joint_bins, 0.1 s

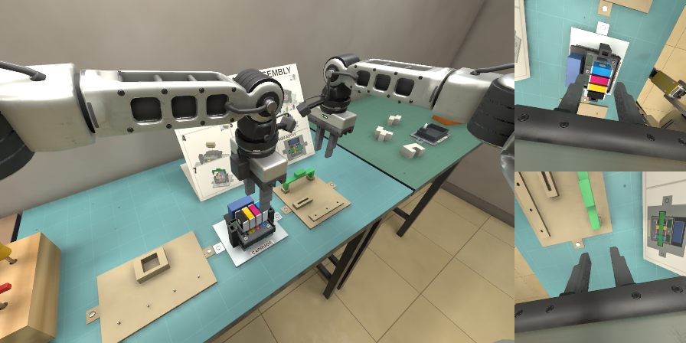R joints 93 47 -97 66 -86 87 -87, 543 -355 102, -1 0 -100, 96 27 -1, 30. L joints 100 -8 -100 74 -77 82 5, 408 -117 123, 0 0 -100, -96 -27 0, 44. Torso joints 415. Base. Camera 121 -26 448, 73 -23 -65, -30 -95 0

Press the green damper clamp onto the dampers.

128 127 128 131 128 128 132 69 131 142 129 146 129 129 132 101 128 128 128 128
